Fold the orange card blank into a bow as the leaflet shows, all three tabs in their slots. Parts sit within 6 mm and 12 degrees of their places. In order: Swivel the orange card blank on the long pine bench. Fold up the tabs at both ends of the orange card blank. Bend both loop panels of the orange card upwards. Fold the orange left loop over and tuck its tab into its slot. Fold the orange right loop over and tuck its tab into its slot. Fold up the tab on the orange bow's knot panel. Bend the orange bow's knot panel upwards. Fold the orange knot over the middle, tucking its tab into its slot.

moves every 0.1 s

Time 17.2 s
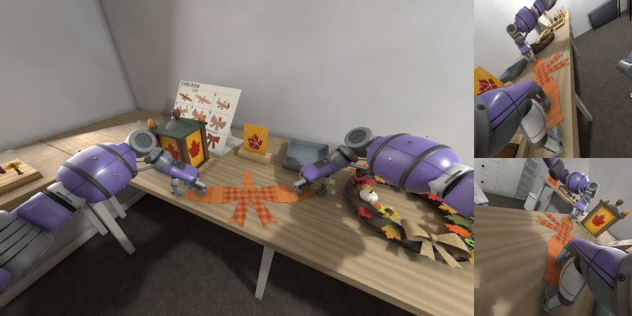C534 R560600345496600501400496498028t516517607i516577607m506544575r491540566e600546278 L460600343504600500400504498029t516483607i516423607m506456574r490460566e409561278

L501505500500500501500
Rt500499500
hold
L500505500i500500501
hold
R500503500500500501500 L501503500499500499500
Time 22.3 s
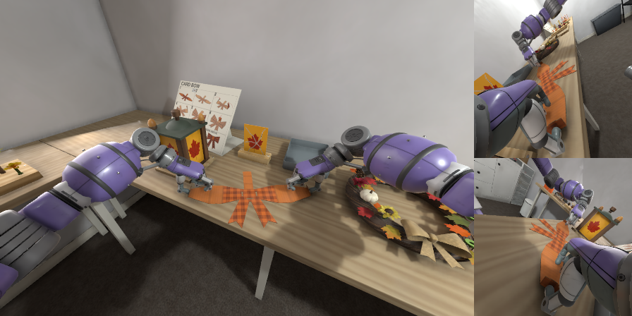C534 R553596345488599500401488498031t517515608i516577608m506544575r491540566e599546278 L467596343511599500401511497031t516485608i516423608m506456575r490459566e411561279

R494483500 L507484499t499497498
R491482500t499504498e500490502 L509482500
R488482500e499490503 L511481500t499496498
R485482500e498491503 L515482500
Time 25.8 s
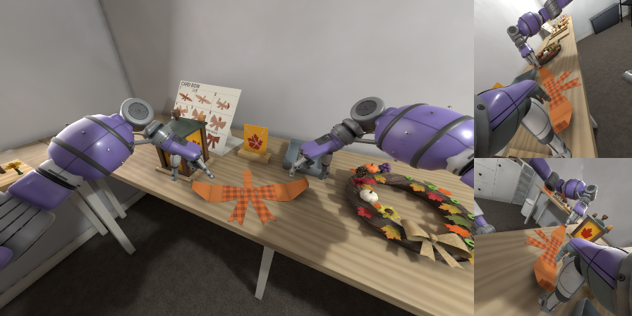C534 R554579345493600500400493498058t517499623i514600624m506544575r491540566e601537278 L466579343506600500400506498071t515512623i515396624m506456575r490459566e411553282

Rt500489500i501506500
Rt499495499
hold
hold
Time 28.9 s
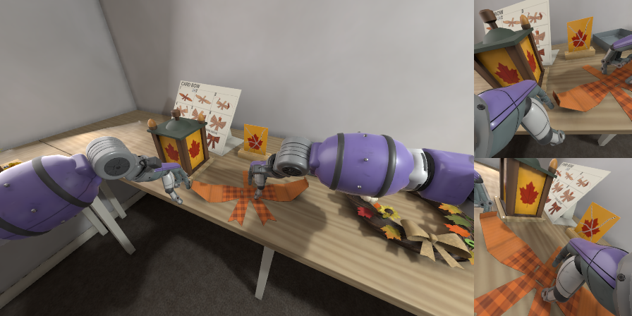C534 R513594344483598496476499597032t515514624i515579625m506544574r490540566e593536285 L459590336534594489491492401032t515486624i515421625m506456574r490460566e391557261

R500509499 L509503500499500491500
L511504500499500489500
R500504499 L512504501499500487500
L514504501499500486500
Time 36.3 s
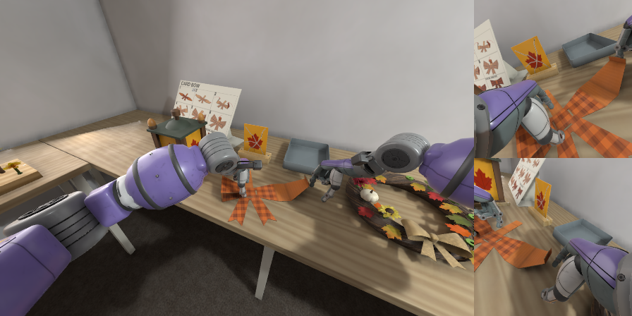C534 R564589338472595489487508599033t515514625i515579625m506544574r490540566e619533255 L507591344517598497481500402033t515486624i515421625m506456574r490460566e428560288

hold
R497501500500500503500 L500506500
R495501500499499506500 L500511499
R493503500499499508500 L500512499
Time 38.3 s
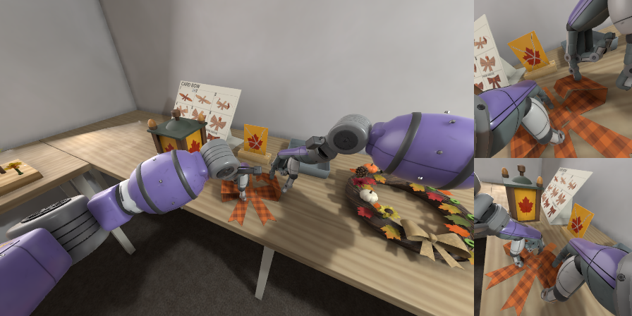C534 R529580338471594481465508593033t515514625i515579625m506544574r490540566e608530272 L507595344517598496481500402033t515486624i515421625m506456574r490460566e428562287

R477510500503494492500
R488510501503497494500
R498509501502499495500 Lt500498500
R504508500501500496500
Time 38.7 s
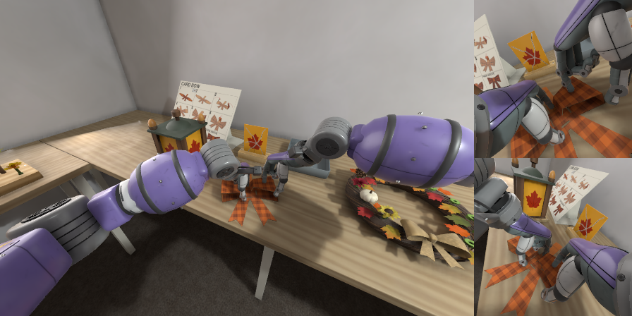C534 R525584338480596483462508592033t515514625i515579625m506544574r490540566e603530276 L507595344517598496481500402033t515486624i515421625m506456574r490460566e428562287

R505506500501500497500
R504504500501500498500
hold
hold
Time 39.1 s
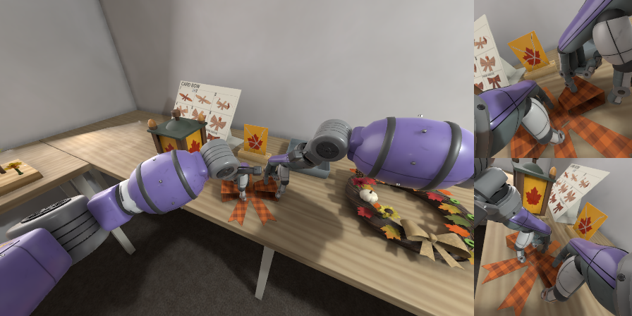C534 R527585338483597485462508592033t515514625i515580625m506544574r490540566e603531276 L507595344517598496481500402033t515486624i515421625m506456574r490460566e428562287

Lt500497500
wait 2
R501501500
R502501500i500499500
R503502501
R503502501e501497499
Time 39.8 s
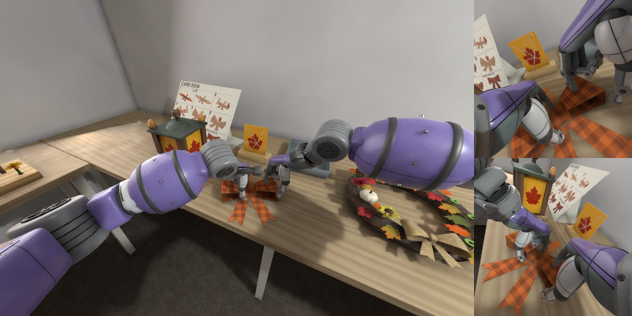C534 R527586338483597485462508592033t515514625i515579625m506544574r490540566e604531276 L507595344517598496481500402033t515486624i515421625m506456574r490460566e428562287

hold
hold
Lt499497500
hold
hold
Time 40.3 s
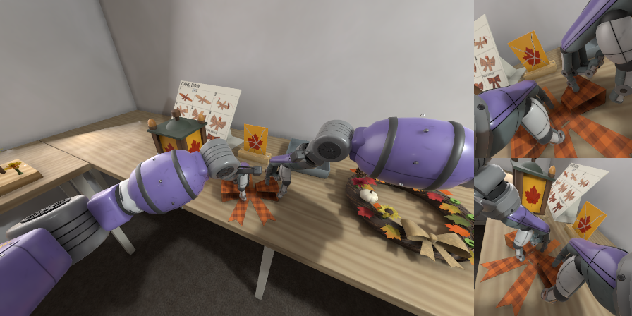C534 R528586338483597485462508592033t515514625i515579625m506544574r490540566e604530276 L507595344517598496481500402033t515486624i515421625m506456574r490460566e428562287

R500501500
R500502500
R500503500
R500503501
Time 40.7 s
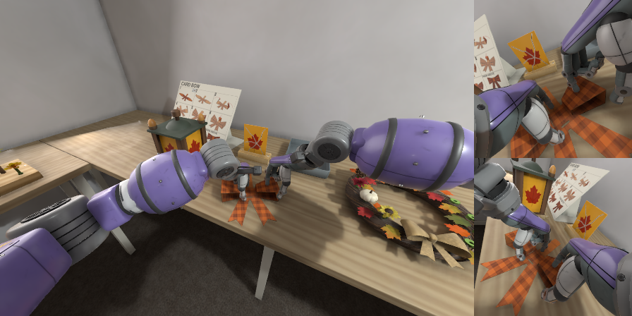C534 R528586338483597485462508592033t515514625i515579625m506544574r490540566e604530276 L507595344517598496481500402033t515486624i515421625m506456574r490460566e428562287

R500503501
R500503501
hold
R500501500i499501501
R500498500
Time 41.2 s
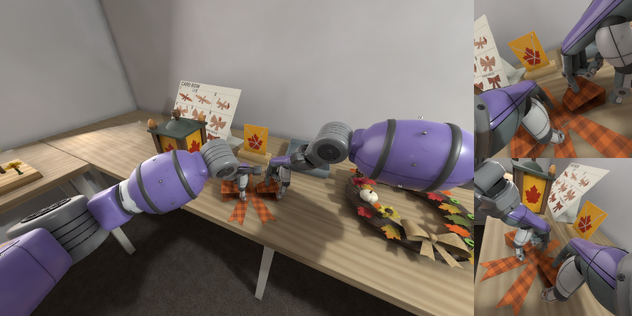C534 R528587338482597485462507592033t515514625i515578625m506544574r490540566e604530276 L507595344517598496481500402032t515486624i515421625m506456574r490460566e428562287

R500495500
Ri500501500
Ri500500499
R500500500
Lt500496500
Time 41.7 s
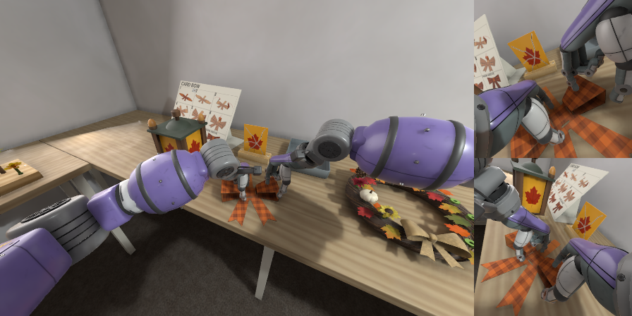C534 R528585338483597484462508592033t515514625i515579625m506544574r490540566e604530276 L507595344517598496481500402032t515486624i515421625m506456574r490460566e428562287

hold
R500500501
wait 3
Rt500498500i500504501
Rt500490501i500512501
Rt500480500i501520500
Rt500477498i501521497
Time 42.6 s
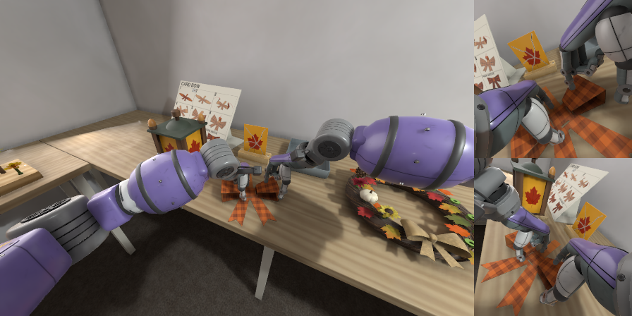C534 R528585338483597484462508592049t515504626i514592627m506544574r490540566e604530276 L507595344517598496481500402032t515486624i515421625m506456574r490460566e428562287

Ri501514497
Rt500492498
hold
hold
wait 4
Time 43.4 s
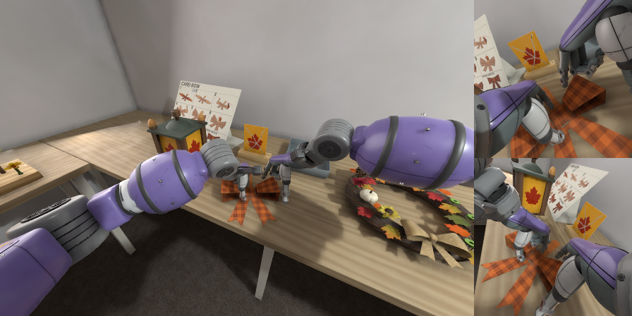C534 R528585338483597484462508592072t515488623i515606624m506544574r490540566e604530276 L507595344517598496481500402032t515486624i515421625m506456574r490460566e428562287

R497497507500502499500t500507502i500492502 L500498499
R494493514501503497500t500512502i500486502 L500492498500499500500
R490490519501504496500t500515500i499483497 L500487494501498499500t500499499
R489491521502505496500t500511497i499487493 L499487488501498499500t500502500
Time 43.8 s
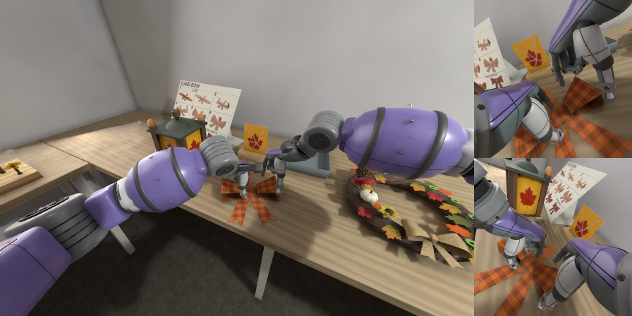C534 R525582343486598486466509594050t515502625i515589624m506544574r490540566e600528279 L507592342518598497483500401029t515483624i515421625m506456574r490460566e427561287

R488495523502505496500t500509493i500489486 L499491483500498499500t500503500
R486498525502505496500t500510487i501490486 L500495480499498499500
R485502525502505496500t501510485i501497492e473495518 L500498479499498499500e494501497
R484504526502506496500t500505491i501497495 L500499478500498499500t500501500e494501497
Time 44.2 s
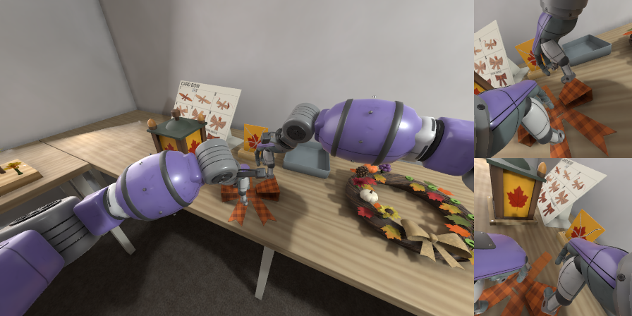C534 R520582354490599489473508596032t516514610i516579609m506544574r490540566e590527286 L507590334519598497486500401032t515485624i515421625m506456574r490460566e425562286

R485506525502506495500i500501500 L499500479500498500500
R485508525502506496500t500504500i501495498m500500499r500500499 L498502480500498500500
R486510525503505496500t501502498i500499499m500499500r501500500 L495504482499498499500
R487512523503505496500t500504499i500496499m500500499r500500499 L492505485
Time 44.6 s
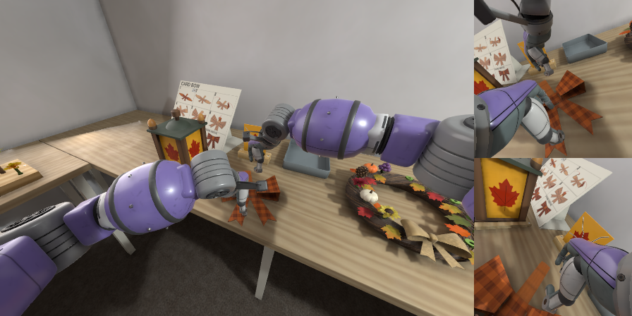C534 R514585364495600492482507598028t516517608i516576607m506543574r490540566e578527292 L506591326520598498489500401032t515485624i515421625m506456574r490460566e422563284

R489516519502505496500t500500498i499502500m500500501r500500501 L491505489500499499500
R492519513502505496500i500501500 L493504493500499500500
R495519508502504497500i500502500 L496503496
R497514504502503498500
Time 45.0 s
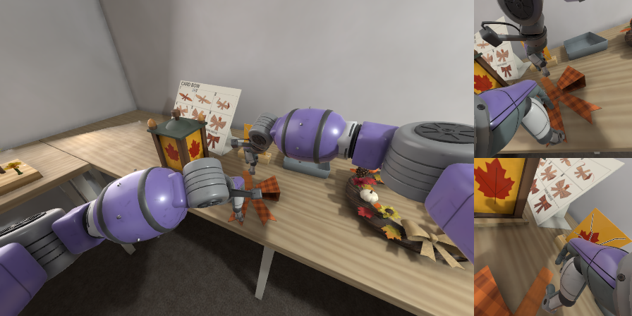C534 R511592369500600495488505599029t516517607i516577607m506544575r490540566e569531296 L503592324521598498490500401032t515486624i515421625m506456574r490460566e419565282

R500509501
hold
hold
hold
hold
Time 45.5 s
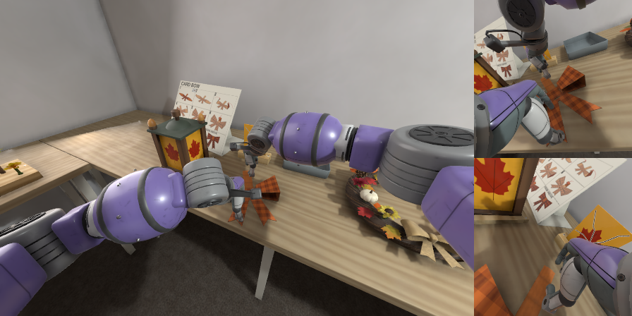C534 R511594369500600495489505599029t516517607i516577607m506544575r490540566e568532296 L503592324521598498490500401032t515486624i515421625m506456574r490460566e419565282

R500508500499500499500e496500501 L500505500
R500515499498500499500 L500510500
R500516499 L500512500
R500512499 L500511500
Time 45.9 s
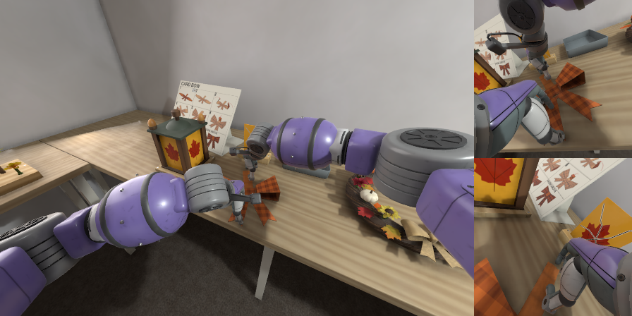C534 R511599369501600494489506599029t516517607i516577607m506544575r490540566e567533296 L503595324521598498490500401032t515486624i515421625m506456574r490460566e419566281

R500506498 L500507500
R500503495
R501502494
R501502494501500500500 Li499500501
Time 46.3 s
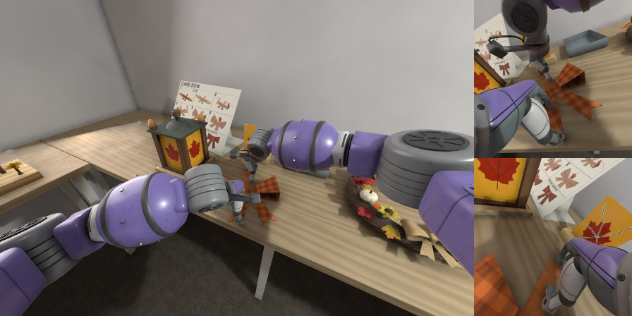C534 R511600367501600494489506599030t516517607i516580607m506544575r490540566e568534296 L503595324521598498489500401033t515486624i515421625m506456574r490460566e419566281

R501501496505500501500
R500500497510500501500i500496500
R500499498512500501500i500495500
R500498498512500501500i500494499 Lt501498500i500498500
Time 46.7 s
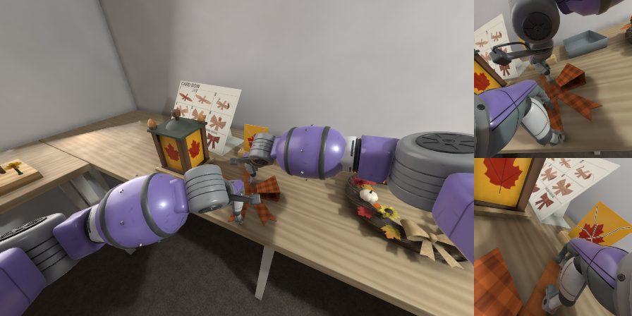C534 R511599367500600508489492599031t516517607i516581609m506544575r490540566e572534295 L503595324521598499489501401033t514487624i515422626m506456574r490460566e419566281

R500498498512500502500i500493499
R500498497512500502500e511502496 Lt501498501
R500497496509500501500i501493498 Li499498500
R500496495507500501500i501493498
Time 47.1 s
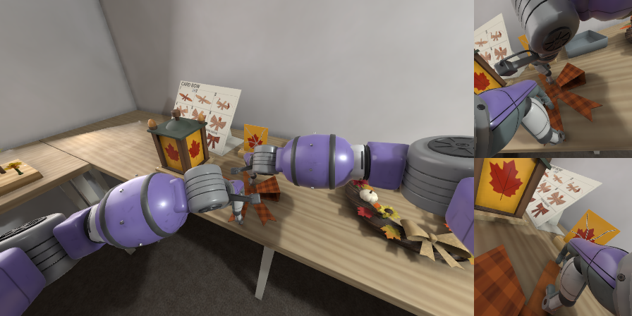C534 R511598367498598522489478597030t516517607i516579608m506544575r490540566e576535293 L503595324521598498489500401032t515486625i515421626m506456574r490460566e419566281

R500496494504500501500i501493498 Lt501498500i499498500
R500496494503500501500i501493498
R500498493501500500500
R500500493498500499500
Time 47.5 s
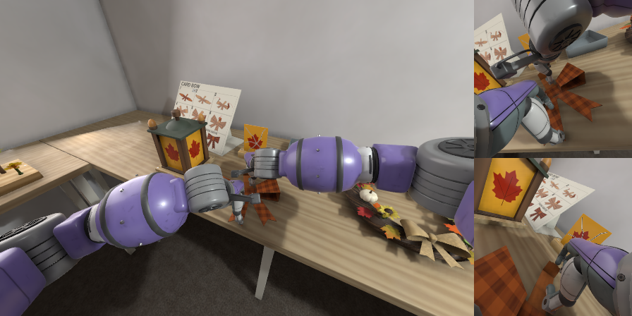C534 R511595364497597526490474596028t516517607i517575606m506544575r490540566e579535292 L503595324521598498489500401032t515486625i515421625m506456574r490460566e419566281

R500501492495500499500i500497500
R500503491492500499500
R500504491490500499500i499500502
R500506491489500499500
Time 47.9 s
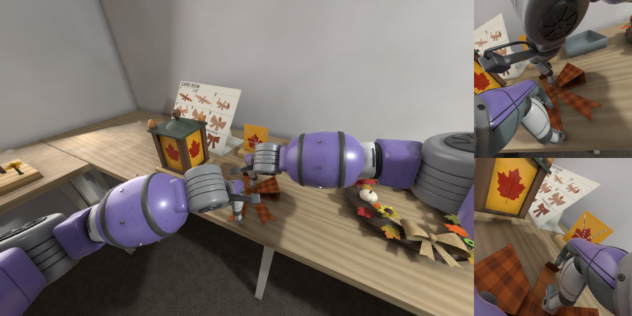C534 R511595360498599516490484598026t516517607i517571605m506544575r490540566e579533292 L503595324521598498489500401032t515486624i515420625m506456574r490460566e419566281

R500507491486500499500i499504503
R500509492485500498500i498506503e492493503
R500508494487500498500i499505502
R500506496491499499500i499503501
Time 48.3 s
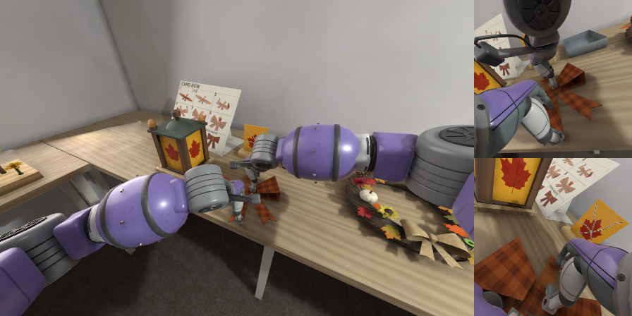C534 R511598356501600498489502599029t516517607i516577608m506544575r490540566e577531293 L503595324521598498489500401032t515486625i515421625m506456574r490460566e419566281

R500498500494499500500i499502500 Li500498500
R500489505495500500500
R500483511492501499500
R499483515488500498500i500500499
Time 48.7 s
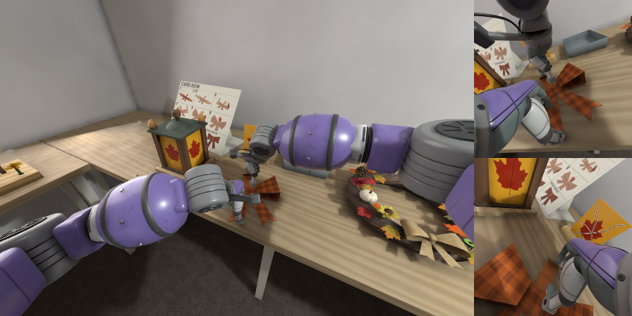C534 R511594358501599488490512599029t516517607i516578608m506544575r490540566e574529294 L503595324521598498489500401032t515486624i515421625m506456574r490460566e419566281

R499489517486500498500i500499499
R499497517486500498500
R500508512490500499500 Lt501498500
R500514508495500500500
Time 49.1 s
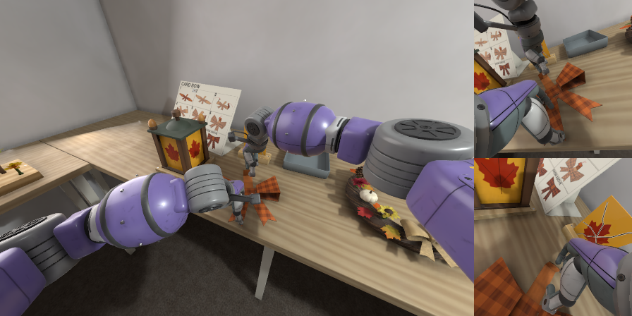C534 R511594363503596471490529595029t516517607i516578607m506544575r490540566e562530297 L503595324521598498489500401032t515486624i515421625m506456574r490460566e419566281

R501512504
R500505502500500500500
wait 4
Li499499500
R501501501
hold
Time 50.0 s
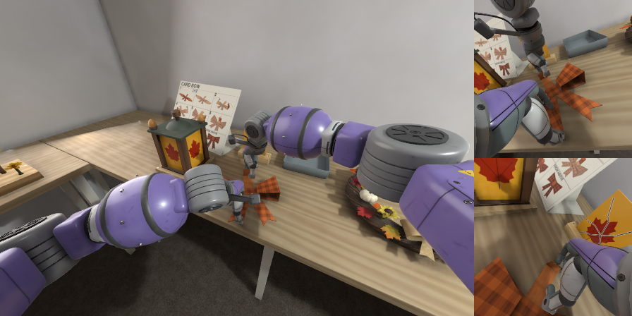C534 R511596364503596471490529595029t516517607i516578607m506544575r490540566e561532297 L503595324521598498489500401032t515486624i515421625m506456574r490460566e419566281

hold
hold
R500506500
R501511498
R501510495
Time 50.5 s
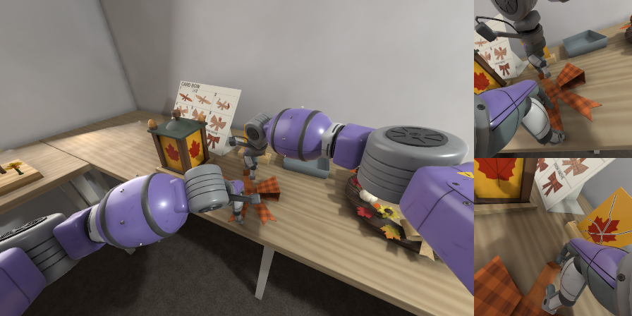C534 R511597364503596472489528595029t516517607i516578607m506543572r490540566e561533298 L503595324521598498489500401032t515486624i515420625m506456574r490460566e419566281

R501508493e506498499
R501507492
R500502494 Li500499501
R500500495i500500501 Lt502498500
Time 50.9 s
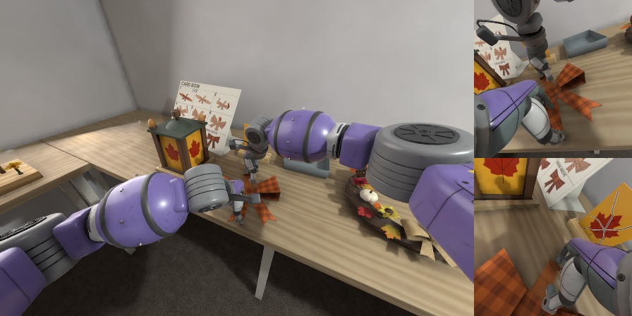C534 R511598361503596472490528595030t516517607i516579607m506544575r490540566e564532297 L503595324521598498489500401032t515486624i515421626m506456574r490460566e419566281

R500498497
R500496499497500500500
R500494499496500499500i500496500
R500492499495500499500 Li499498500
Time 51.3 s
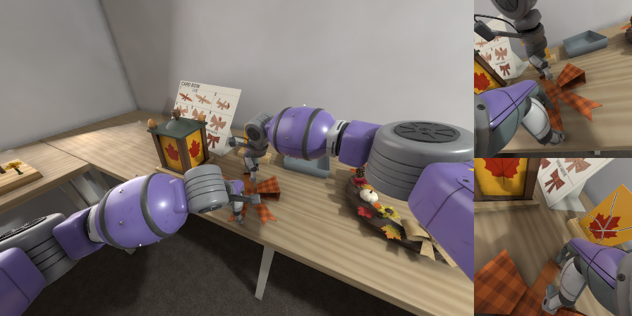C534 R512596360504595469490532594031t516517607i515580608m506544575r490540566e563531297 L503595324521598499489501401032t515486624i515421626m506456574r490460566e419566281

R500491499494500500500i500495499
R500490498494500500500i501494499
R500490496495500499500
R500491494i501494499
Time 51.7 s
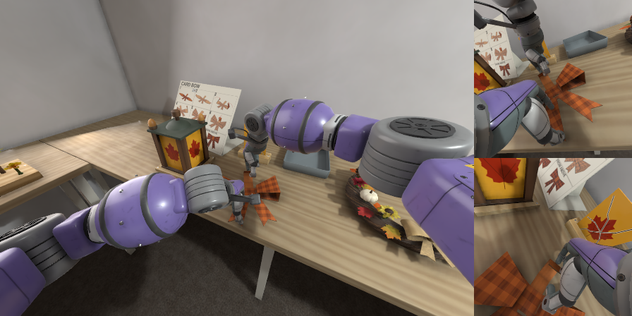C534 R512592359504593463490537592030t516517607i516579608m506544575r490540566e561530297 L503595324521598499489501401032t515486624i515421626m506456574r490460566e419566281

R500492492501500500500i501494499 Li499498500
R500495491506500501500 Li499498499
R501497490510500501500
R501499489513500501500i500499501 Li500498499
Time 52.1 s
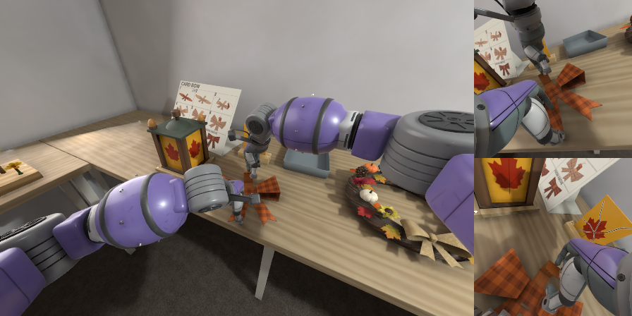C534 R512589356504595470490530595027t516517607i517573606m506544575r490540566e567527296 L503595324521598498489500401033t515486624i515420625m506456574r490460566e419566281

R500500489515500502500i499501501e527491491 Lt501497500
R500502488516500502500i499502501
R500503487516500502500i499502501 Li500499501
R500504487517500502500i499502501
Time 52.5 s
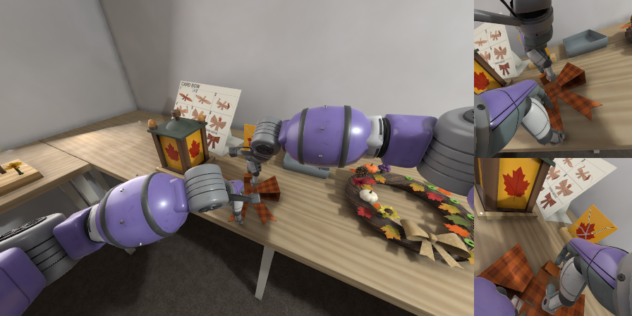C534 R512589352501600495490505599028t516517607i516575607m506544575r490540566e577525293 L503595324521598498489500401033t515486624i515420625m506456574r490460566e419566281

R500505490515500502500i499502501
R500501499504500500500
R500497510492500499500i499502501
R500494518487500498500
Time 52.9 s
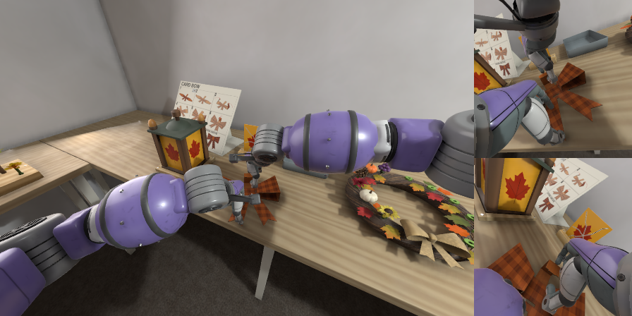C534 R512589353501600497490503599029t516517607i516577608m506544575r490540566e580525292 L503595324521598498489501401033t515486624i515420625m506456574r490460566e419566281

R500493521487500499500i500501500e477494509 Li500499500
R500494522487500499500i500500499
R500495522488500499500
R499498515 Lt500497500
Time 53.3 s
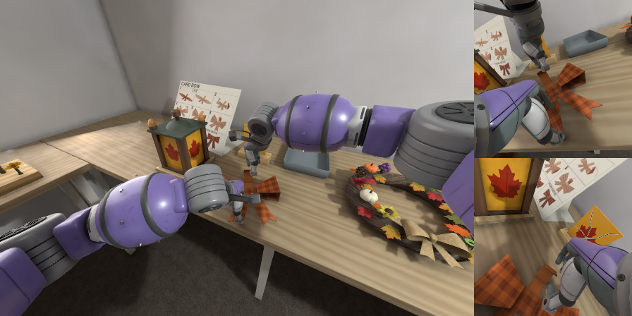C534 R512586360502598480490520597029t516517607i516578607m506544575r490540566e570524295 L503595324521598498489500401033t515486624i515420625m506456574r490460566e419566281

hold
R501501501500500500500 Li500500501
hold
R500500501
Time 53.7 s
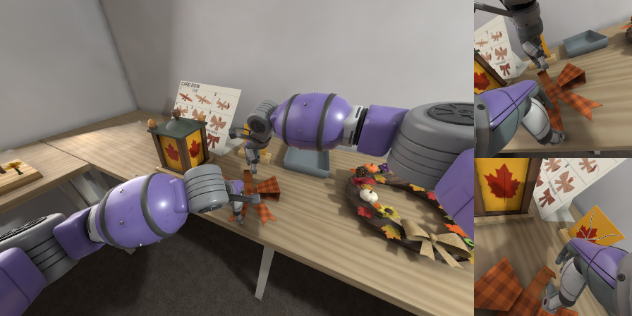C534 R512586361502598479490521597029t516517607i516578607m506544575r490540566e568524296 L503595324521598499490501401033t515486624i515421626m506456574r490460566e419566281

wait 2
Li500499500
hold
Rt501498504i499503506
Rt503491512i498511514
Rt500482516i499521516
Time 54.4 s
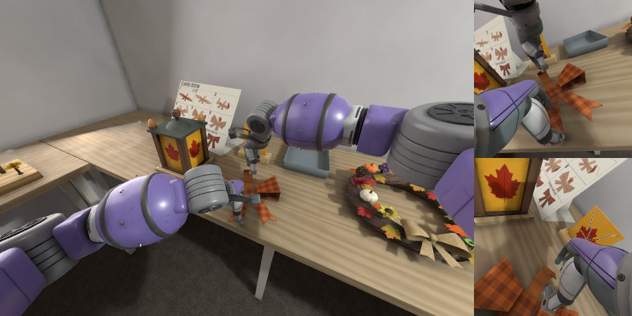C534 R511586361502598480490521597038t518511615i514586618m506544575r490540566e568524296 L503595324521598499490501401033t515486624i515421626m506456574r490460566e419566281

Rt497476512i500523509
Rt499481505 Lt500496501
Rt500489500
Rt500495499 Li501499499
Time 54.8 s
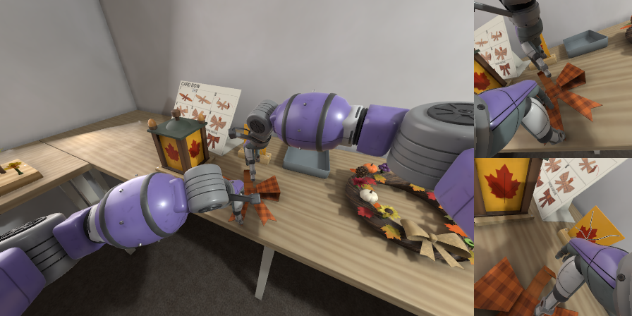C534 R511586361502598480490521597070t516489623i515605623m506544575r490540566e568524296 L503595324521598498490500401032t515485625i515420626m506456574r490460566e419566281

hold
Lt499497500
Ri501500500 Lt499497499i499500500
hold
hold
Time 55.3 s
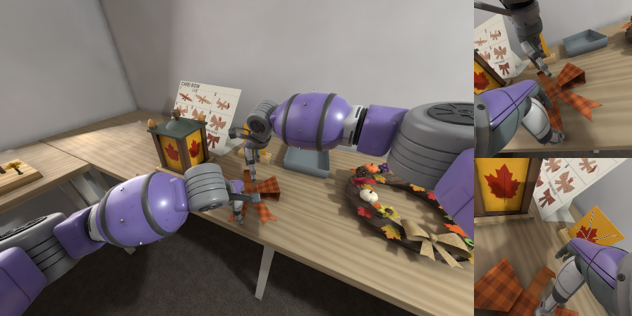C534 R511586361502598480490521597072t515488623i515605623m506544575r490540566e568524296 L503595324521598497489500401033t515486624i515420625m506456574r490460566e419566281

R501501502499496500500t500511502i500489502 Li500501501
R503502503497493499500t500516502i500483502 Lt500497500
R504503503496490499500t500516501i500483501
R503503502495489498500t500512500i500487500
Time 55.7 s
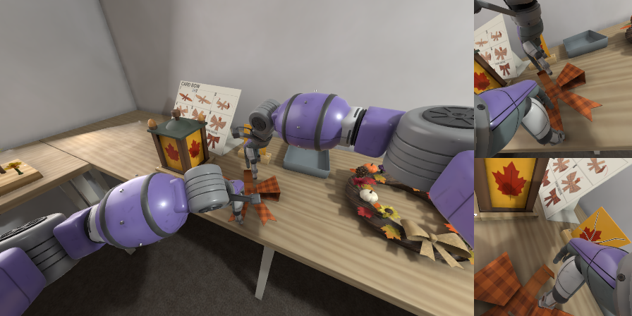C534 R512587361505597477482524595050t515502625i515590625m506544575r490540566e568526296 L503595324521598498490500401032t515486624i515421626m506456574r490460566e419566281

R503503501495488498500t500511500i500490500
R503503500496488499500t500507500i500494500
R504504501496488499500t500506500i500496500
R503503501495488499500t500500499m500500499
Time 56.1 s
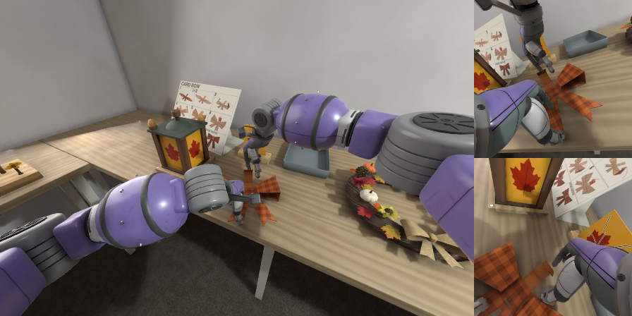C534 R514588361512595472465531588035t515512624i516580625m506544575r490540566e566528296 L503595324521598498490501401032t515486624i515421626m506456574r490460566e419566281

R501504501495489498500t500508499i500491499m500500498r500500499
R501504501496490498500t500501500i499500500m500500499r500500499
R500504504497491499500t500505500i500496500
R499504504498493499500t500498501i500504501m500500501r500500501
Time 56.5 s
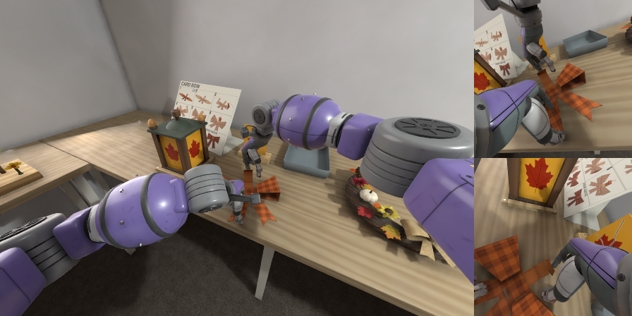C534 R515589362518593469453536581029t515516624i515576625m506544574r490540565e561530297 L503595324521598498490501401032t515486624i515421626m506456574r490460566e419566281

R498505500t500499500r500500501 Li500501500
R499504494499499500500i500503500
R501501492e509495498
R501496493
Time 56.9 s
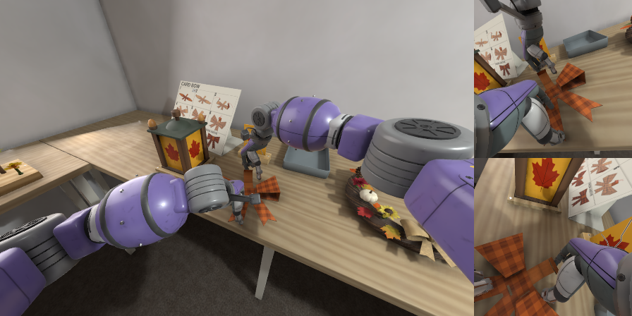C534 R514590359519593468452537579032t515515624i515579625m506544574r490540566e562530297 L503595324521598498490501401033t515486624i515421626m506456574r490460566e419567281

R500490491502500501500
R501487488503500503500
R503487485507499507500
R504491482510498511500
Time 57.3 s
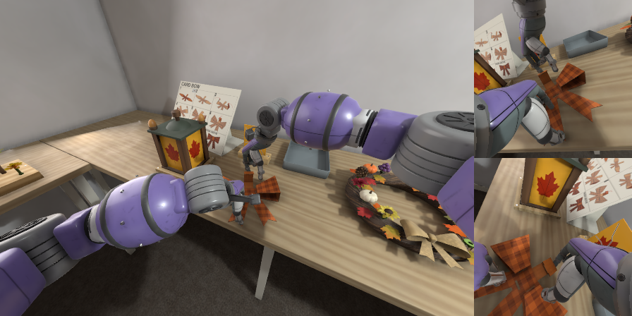C534 R515586354514596475449528581032t515515624i515579625m506544574r490540566e571527295 L503595324521598498489501401033t515486624i515421626m506456574r490460566e419567281

R504495480512498513500 Lt500496500
R504497479512498514500
R503502479512498514500
R503505480511498514500e537510477
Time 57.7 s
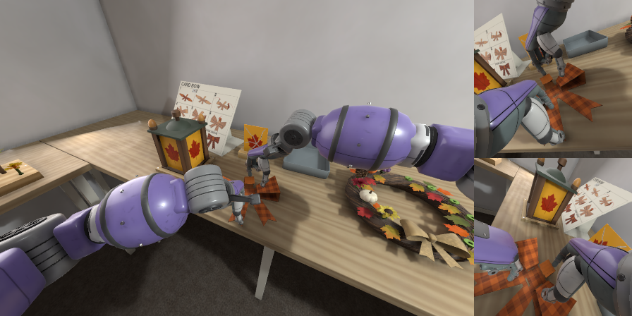C534 R516585348498600491444506583032t515514624i515580625m506544574r490540566e590529287 L503595324521598498489500401032t515486624i515421626m506456574r490460566e419567281

R502509482511499514500 Li500501500
R502511483511499515500 Li500501499
R502514484511499515500
R502513488510500513500
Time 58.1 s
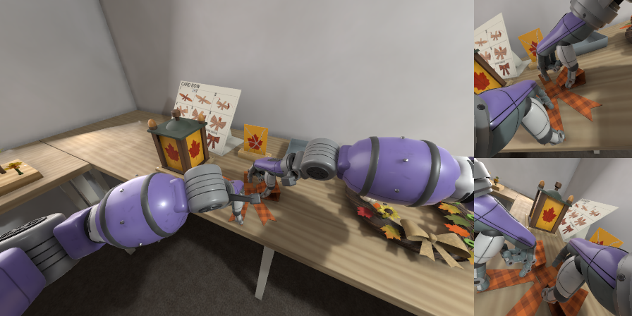C534 R516589340475597508445479580032t515514624i515579625m506544574r490540566e602536277 L503595324521598498489500401032t515485624i515421625m506456574r490460566e419566281

R501509492506500508500
hold
R500501501500500501500
Li500500501
